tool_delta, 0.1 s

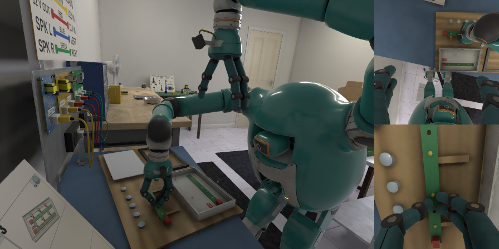R -68 412 536, 0 100 0, 86 0 51, 5, tips 0 -15 146, 12 7 146, -12 7 147. L 80 64 466, 0 100 0, -48 0 88, 126, tips 0 75 145, 12 -74 147, -12 -74 147. Base. Camera 445, 2 28 96, 100 -7 0

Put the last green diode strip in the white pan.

R500500500500500500495t500507498i500496498m500495498 L500500500
